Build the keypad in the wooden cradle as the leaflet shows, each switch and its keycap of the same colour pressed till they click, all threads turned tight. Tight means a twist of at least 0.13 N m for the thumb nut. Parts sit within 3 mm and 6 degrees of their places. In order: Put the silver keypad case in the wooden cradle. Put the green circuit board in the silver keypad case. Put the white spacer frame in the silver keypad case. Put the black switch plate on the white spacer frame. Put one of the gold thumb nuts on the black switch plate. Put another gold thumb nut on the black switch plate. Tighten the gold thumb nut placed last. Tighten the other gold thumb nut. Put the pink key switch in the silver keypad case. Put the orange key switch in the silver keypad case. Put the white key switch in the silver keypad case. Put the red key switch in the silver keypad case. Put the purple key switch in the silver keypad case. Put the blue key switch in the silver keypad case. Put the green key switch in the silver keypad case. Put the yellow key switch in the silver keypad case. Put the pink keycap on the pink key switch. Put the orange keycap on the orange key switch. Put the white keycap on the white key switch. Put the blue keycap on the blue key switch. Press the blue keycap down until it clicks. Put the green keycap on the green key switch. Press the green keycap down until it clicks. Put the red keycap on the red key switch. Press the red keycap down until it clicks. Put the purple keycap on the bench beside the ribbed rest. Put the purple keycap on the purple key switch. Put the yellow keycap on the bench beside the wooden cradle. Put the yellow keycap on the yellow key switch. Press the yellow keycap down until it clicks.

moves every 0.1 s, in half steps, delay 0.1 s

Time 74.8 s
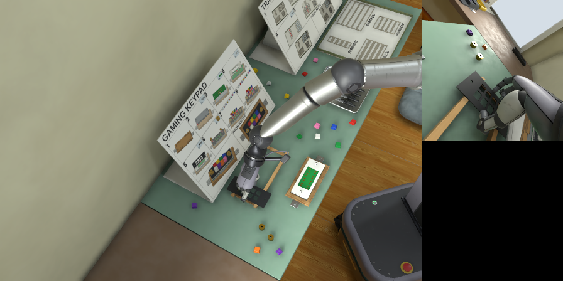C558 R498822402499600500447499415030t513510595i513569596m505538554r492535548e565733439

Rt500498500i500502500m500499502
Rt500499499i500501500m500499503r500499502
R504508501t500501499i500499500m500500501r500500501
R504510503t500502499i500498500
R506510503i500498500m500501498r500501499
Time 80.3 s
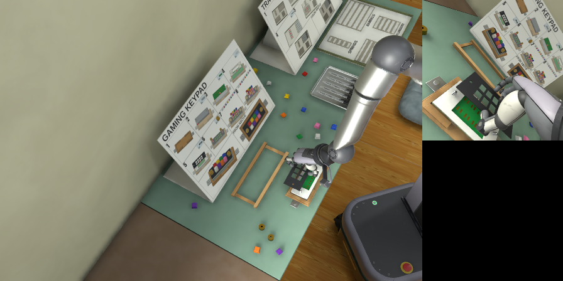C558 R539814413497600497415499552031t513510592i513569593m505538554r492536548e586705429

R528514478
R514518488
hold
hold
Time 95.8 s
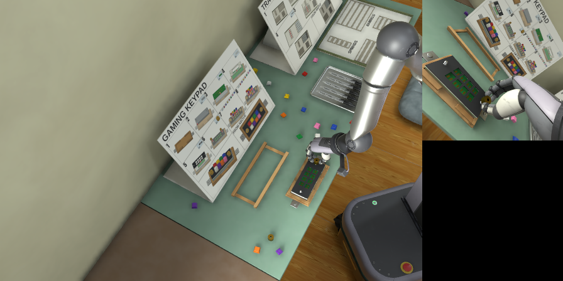C558 R552813422500600500415500553011t513528604i520552605m505551605r492536547e588701435

R502506500t502507498m499496498r500501500
R502506500
R500506498
R500504498
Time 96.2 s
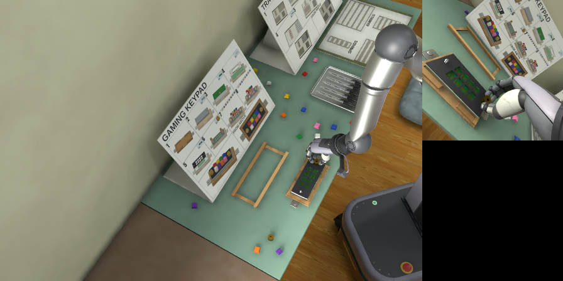C558 R552814422500600500415500553011t514528604i520553605m505550604r492537547e587702434

hold
hold
hold
Rt500503499i499498499m500499499
Rt500499500i500499500m500499500
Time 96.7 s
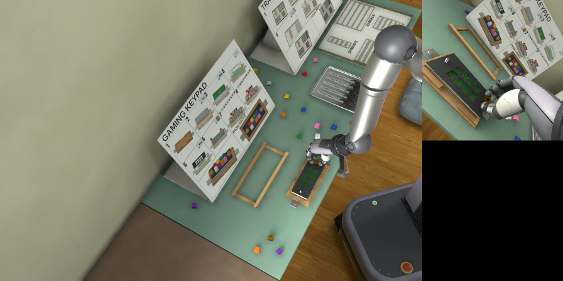C558 R552815422500600500415500553011t514528604i520553605m504550604r492537547e587702434

Rt500498500i500501500m500502500
Rt500498500i500503500m500503500
Rt500497500i500504500m500504500
Rt500495500i500506500m500507500r500499502
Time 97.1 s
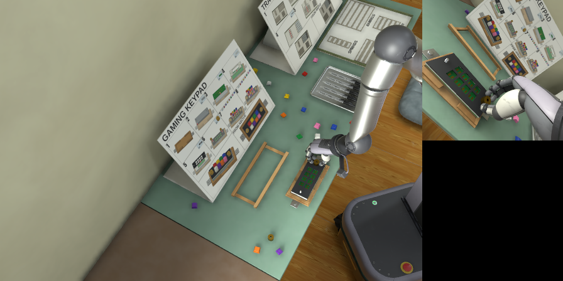C558 R552815422500600500415500553017t514525604i520555605m504553604r492537547e587702434

Rt500495500i500504500m500506501r500499504
Rt499496500m501505501r500499504
Rr500499505
Rr500499504
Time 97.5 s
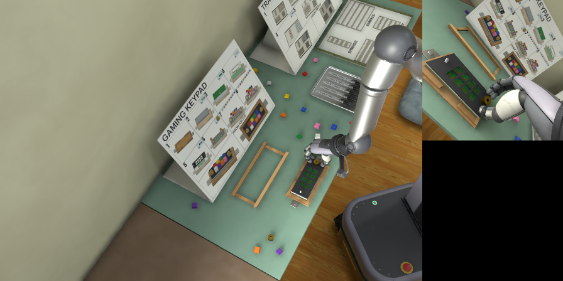C558 R552815422500600500415500553026t513520604i520559605m505559605r492535551e587702434

Rr500499504
hold
R500496500
R500492500
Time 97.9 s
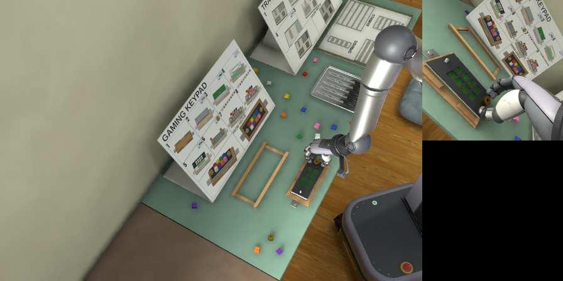C558 R552815422500600500415500553027t513519604i520559605m505559605r492534555e587702434

R502486500
R502478498
R497472493
R491470484
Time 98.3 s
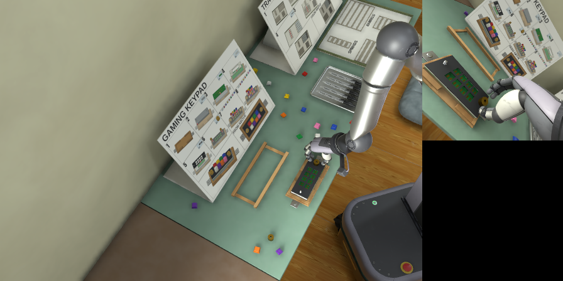C558 R552812422500600500415500553027t513519604i520559605m505559605r492534555e588701435

R476476463500498500500
R460484438500494500500
R444492415500488500500
R434496401500486500500
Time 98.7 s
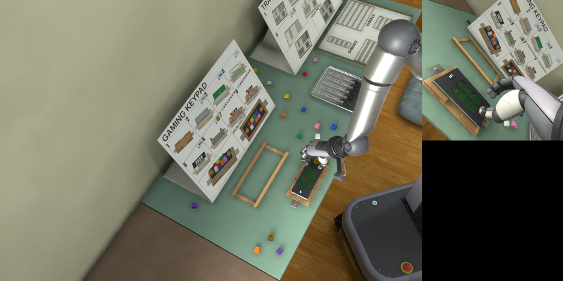C558 R547808415500600500414500551027t513519604i520559605m505559605r492534555e589700436

R430498397500486500500
R431498395500486500500
R431498395498484502500
R429500394498484502500
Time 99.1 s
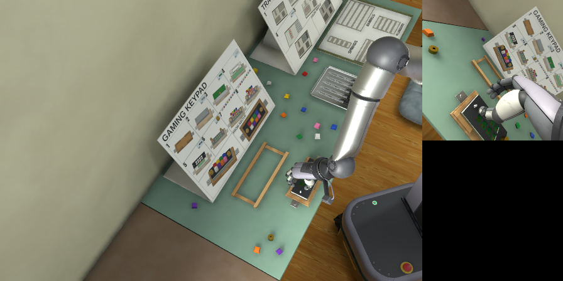C558 R532808394501600501409500542027t513519604i520559605m505559605r492534555e581710429

R429500394498484502500
R429500394500484502500
R432504399500486502500
R437514406500486502500
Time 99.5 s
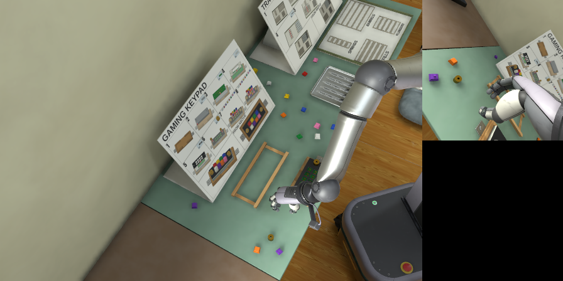C558 R521808378501600500406500535027t513519604i520559605m505559605r492534555e577719424

R450528424498488502500
R468542452e485584471
R484546475
R494540489
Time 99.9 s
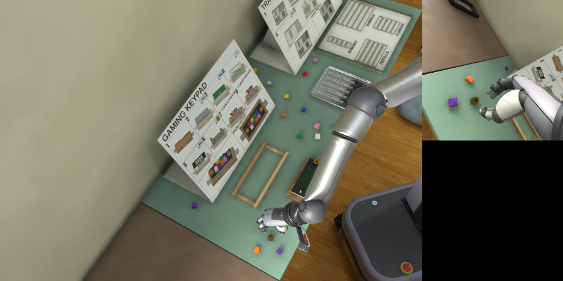C558 R512815366501600500404501529027t513519604i520559605m505559605r492534555e573738416

R499524496500500502500
R500512500
hold
R502500500
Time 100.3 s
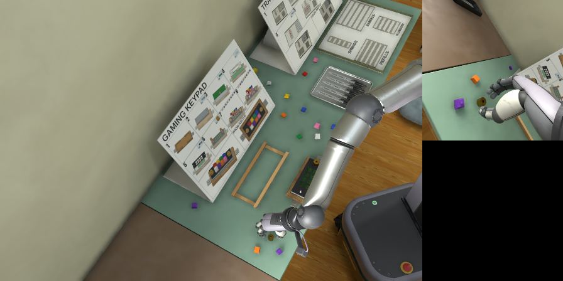C558 R512818365500600500404500529027t513519604i520559605m505559605r492534555e573741415

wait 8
R502498500
hold
hold
R502504500
R502510498
R502516498
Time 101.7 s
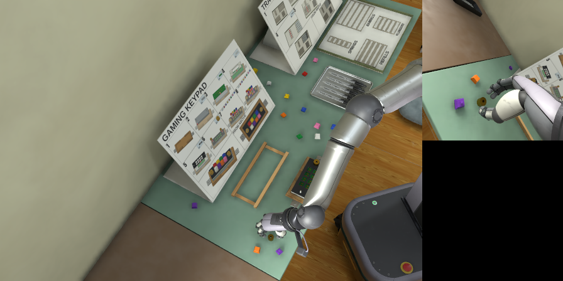C558 R512819365500600500404500529027t513519604i520559605m505559605r492534555e573741415

R502518498
R502514500
R502508500
R502504500
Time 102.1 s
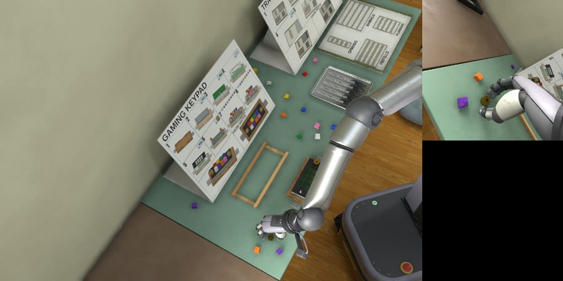C558 R512822365500600500404500529027t513519604i520559605m505559605r492534555e573743415

hold
hold
hold
Rt500504500i500496500m500496500
Rt500511500i500489500m500489500
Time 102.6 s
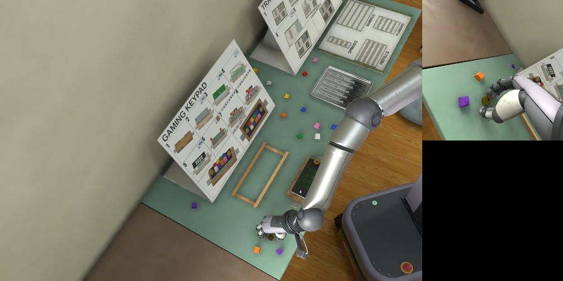C558 R512822365500600500404500529027t513519604i520559605m505559605r492534555e573744414

Rt500504500i500498500m500498500
Ri500498500m500498500
Rt500500499i500498500m500499500
Rt500505499i499495499m500495499r500500499
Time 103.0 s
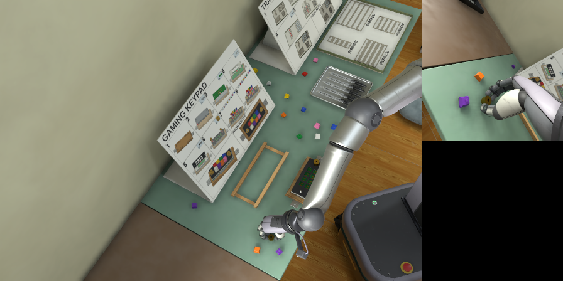C558 R512822365500600500404500529017t513525604i520554605m505554605r492534555e573744414

Rt501509498i499494498m500494498r500500497
hold
hold
Rr500500498
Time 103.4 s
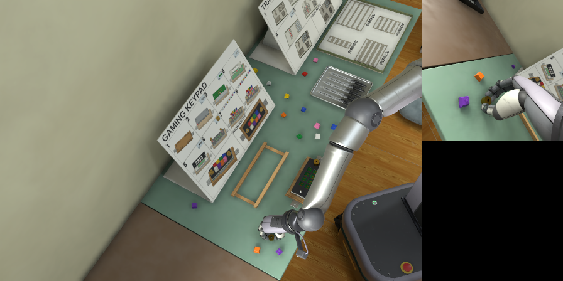C558 R512822365500600500404500529012t513527604i520552605m506550605r492534553e573744414

Rt500505499i500497500m500499500r500500498
Rr500500498
Rr500500498
Ri499497499r500501498
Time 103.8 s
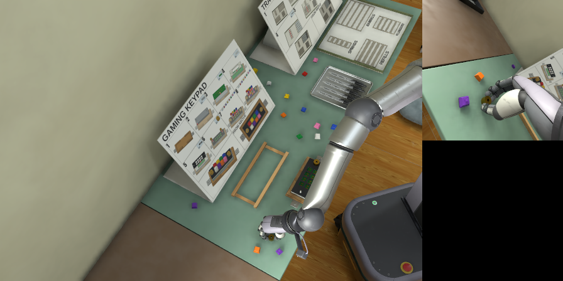C558 R512822365500600500404500529012t512527604i520552606m506551605r492534551e573744414

R502494500
R502480500
R504462503500502500500
R514438515500508500500
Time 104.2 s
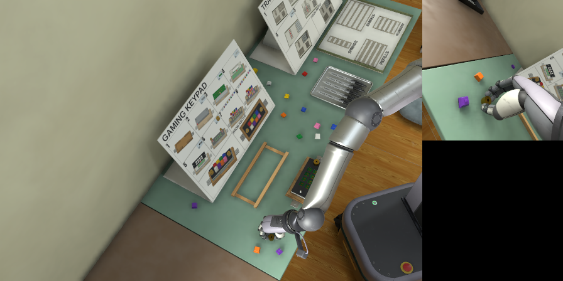C558 R512820365500600500404500529012t512526604i520552605m506551605r492535549e573742415

R525422531500514500500
R545432558500518500500
R561456580500520500500t502506499m499498499
R573478596500522498500t502506498i499496499m499497499
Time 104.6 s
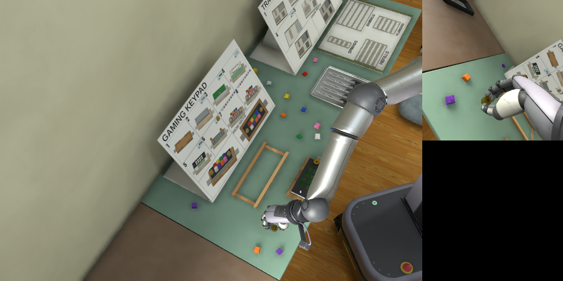C558 R517809371500600500407500537012t512527604i520552605m506551605r492535549e574726421

R578492601500522498500t502507498r500501499
R575498598502520498500t501507498
R570502589502518498500t500508498i499494498m500497499r500501498
R556510575502514500500
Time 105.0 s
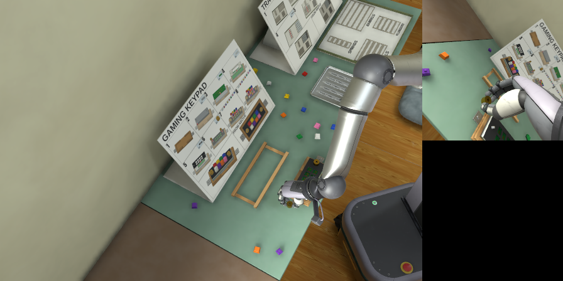C558 R530808388500600500412500548011t513527604i520552606m505550605r492536548e578714430

R545518558500510500500
R528522535
R515522519
hold
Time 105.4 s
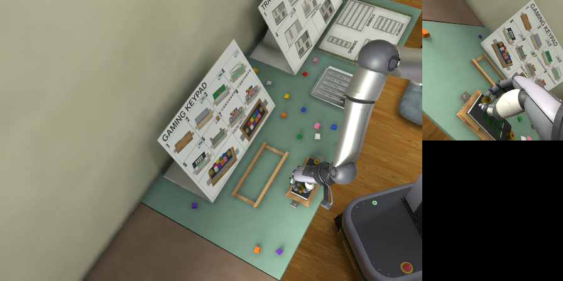C558 R537811398499600500415500553011t513527604i520552605m505550605r492536547e578712432

hold
R502502500
hold
hold
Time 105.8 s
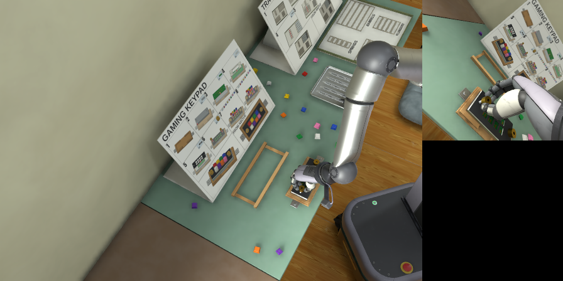C558 R537812398500600500415500553011t513527604i520552605m505550605r492536547e578712432

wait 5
R500502498
R498506498
R498508498
R500508498
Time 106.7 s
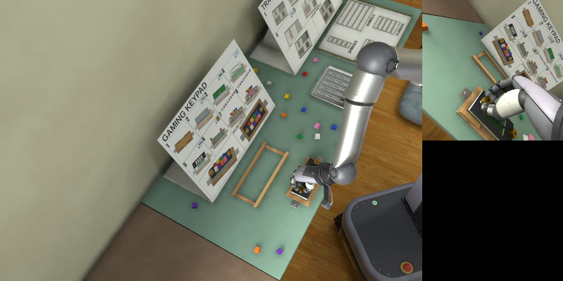C558 R537813398500600500415500553011t513527604i520552605m505550605r492536547e578713432

R502506498
R502506500
R502506500t499508498
hold
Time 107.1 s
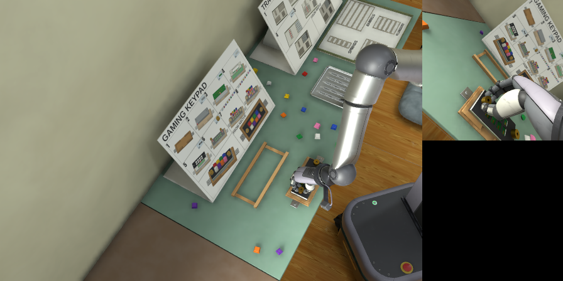C558 R537814398500600500415500553011t513527604i520552605m505550605r492536547e577713431

hold
hold
hold
Rt501504499i500498499m500498499
Rt500499500i500499500m500499500
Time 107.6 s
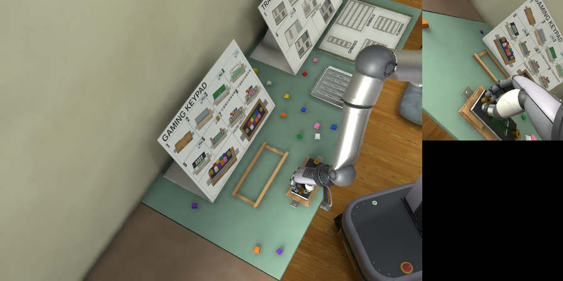C558 R537815398500600500415500553011t511527604i520552605m505550605r492536547e577714431

Rt500498500i500501500m500502500
Rt500497500i500503500m500503500
Rt500496500i500504500m500504500
Rt500494500i500507500m500507500r500499502
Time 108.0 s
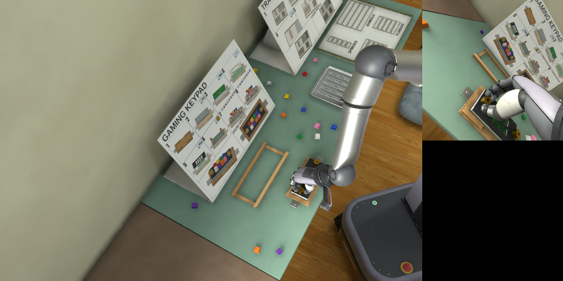C558 R537815398500600500415500553016t511525604i520554605m505553605r492536547e577714431

Rt501495500i500505500r500498505
Rr500498505
Rr500499505
Rr500499504
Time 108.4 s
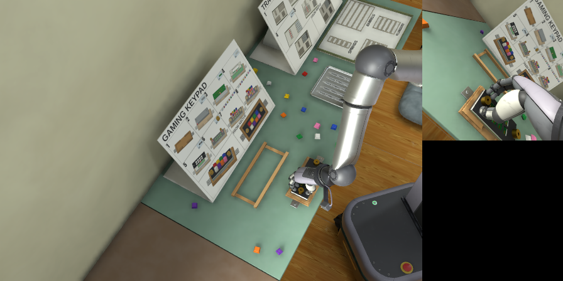C558 R537815398500600500415500553027t512520604i520560605m505559605r492534551e577714431

hold
Rr500500502
R500496498
R500492498
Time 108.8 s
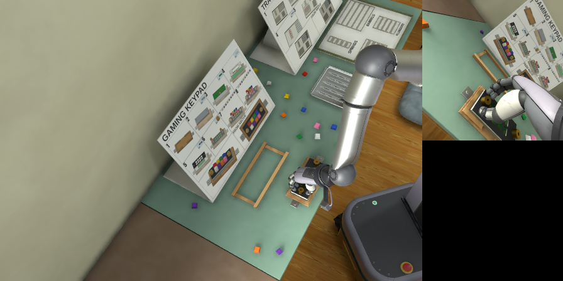C558 R537815398500600500415500553027t512519604i520560605m505559605r492534555e577714431

R500484500
R502478500
R502470500
R502464498
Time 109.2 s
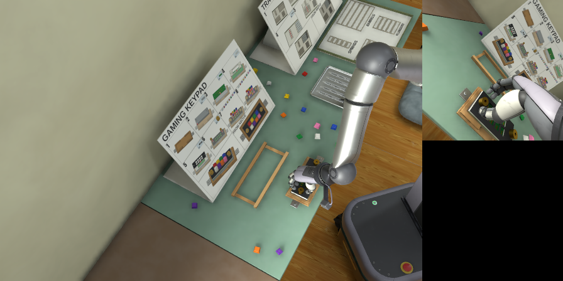C558 R537811398500600500415500553027t512519604i520560605m505559605r492534555e578712433

R502460498
R502456500
R502460500
R500466500
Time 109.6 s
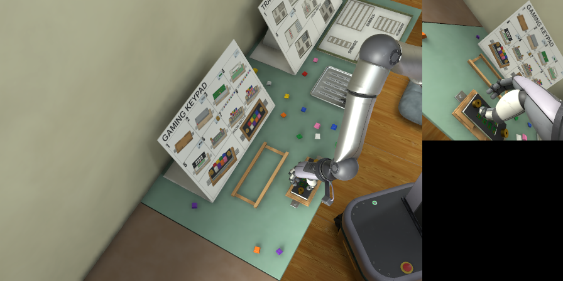C558 R537804398500600500415500553027t512519604i520560605m505559605r492534555e580708436

R500478498
hold
hold
hold
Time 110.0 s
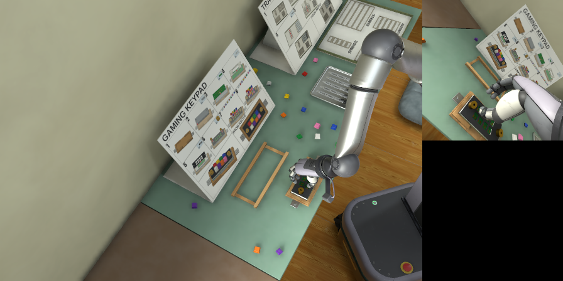C558 R537802398500600500415500553027t512519604i520560605m505559605r492534555e581707437

B499499500
B493494499
B482485497
R505496505500500500500 B473477496
R509494510 B472476496
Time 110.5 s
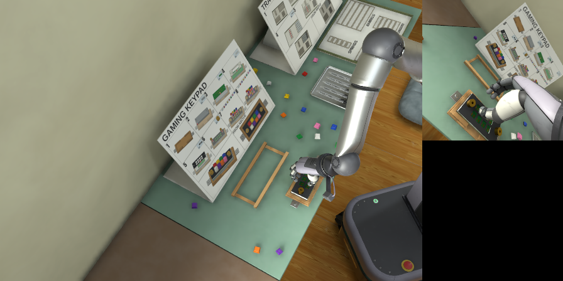C558 R539802401500600500415500553027t512519604i520560605m505559605r492534555e584707441

B480483497
hold
hold
hold
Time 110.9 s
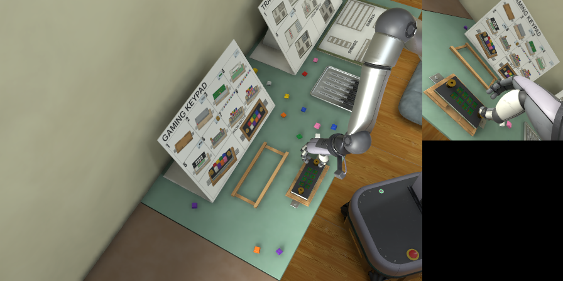C558 R547801413500600500416500554027t512519604i520560605m505559605r492534555e590707450

hold
hold
hold
hold
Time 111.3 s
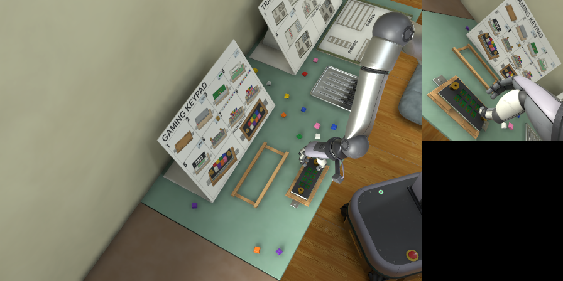C558 R546802412500600500416500554027t512519604i520560605m505559605r492534555e590707450

hold
hold
hold
R501502496500496500500t500494500i500505500m501506500
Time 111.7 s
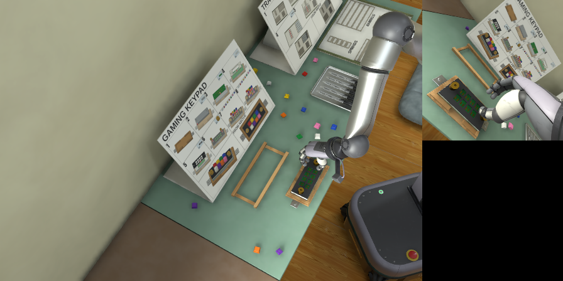C558 R546802412500600500416500554027t512519604i520560605m505559605r492534555e590707450

R497504491500488500500i500506500
R496506489500478500500m500505500
R497506491500468500500
R497506491500462500500m500501500
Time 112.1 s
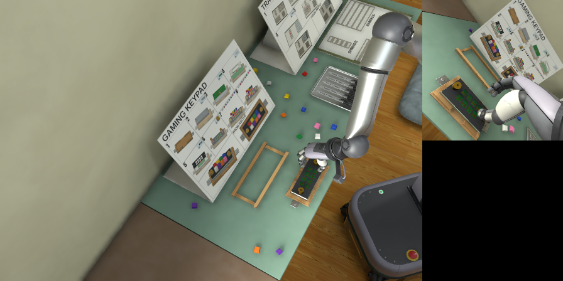C558 R545803411500600500411500546039t512514604i520565605m505565605r492534555e590707451

R497504491500458500500
R498504489500456500500
R496506489500454500500
R496506489500454500500
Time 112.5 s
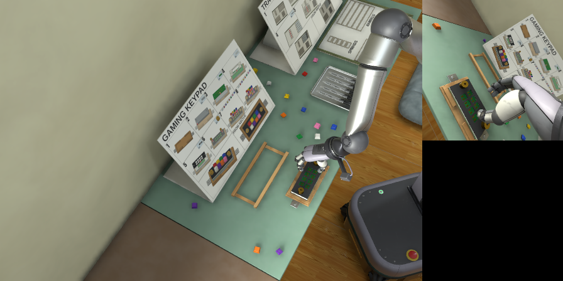C558 R544803410500600500403500526039t512513604i520566605m505566605r492534555e589707453

R496506489500456500500
R498506489500456500500
R498508489498456500500
R498508489498456500500
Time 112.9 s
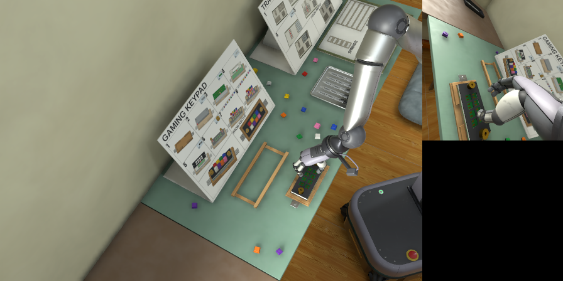C558 R543805408500600501400500498040t512513604i520566605m505566605r492534555e588707457

R495506491498456500500
R497506491500456502500
R497506491500454502500
R498508489500454500500
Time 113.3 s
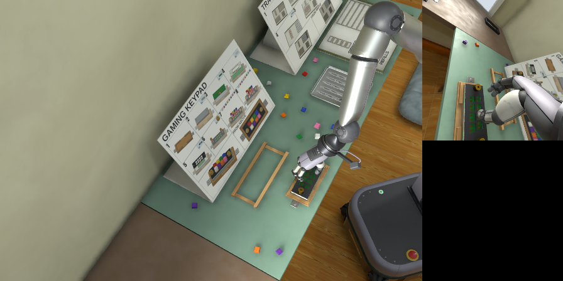C558 R543806406500600500405500468040t512513604i520566605m505566605r492534555e586709462

R495508491500456500500
R496508489500456500500
R497508491500456500500
R497508491500458500500
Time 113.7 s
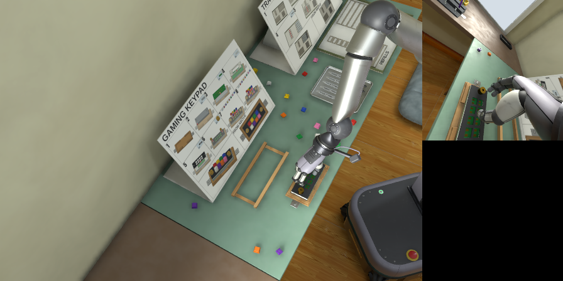C558 R542808405500600500416500446040t512513604i520566605m505566605r492534555e585710463

R499506494500462500500
R499506494500468500500
R499506496500474500500
R501508496500482500500
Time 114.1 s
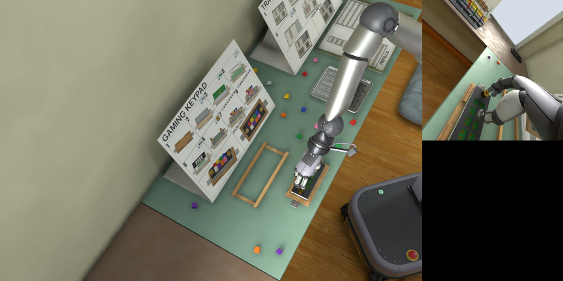C558 R541809403500600500433500426040t512513604i520566605m505566605r492534555e585711462

R501510496
R500508498
R500504498
hold
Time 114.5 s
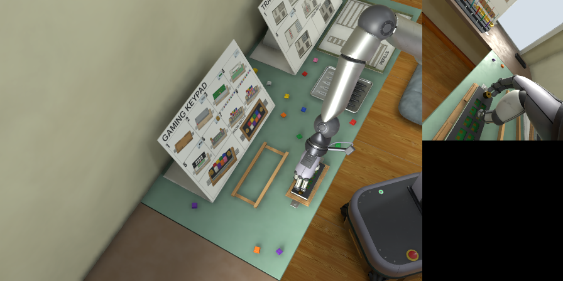C558 R541811403500600500437500422040t512513604i520566605m505566605r492534555e584712462

hold
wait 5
R502498502
R503500505
hold
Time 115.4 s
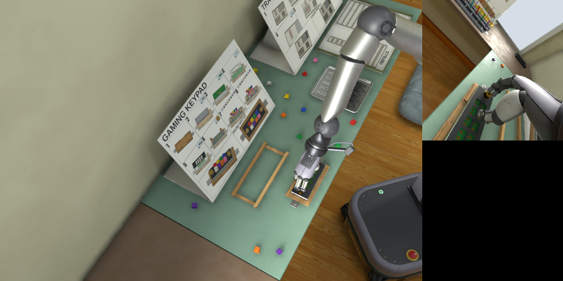C558 R541811403500600500437500422040t512513604i520566605m505566605r492534555e583712463

hold
hold
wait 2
R502510502
R502522502500508500500
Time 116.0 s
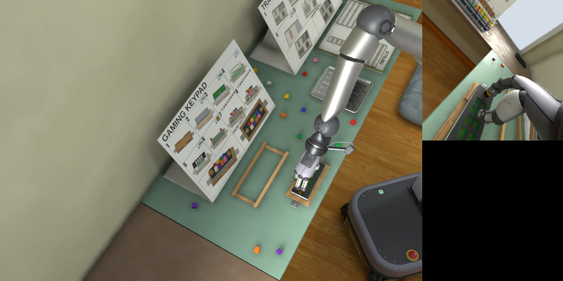C558 R541812404500600500437500422040t512513604i520566605m505566605r492534555e583712463

R509522493500548500500
R515516484500596500500
R517516474500632498500
R513514470501644496500i499502500
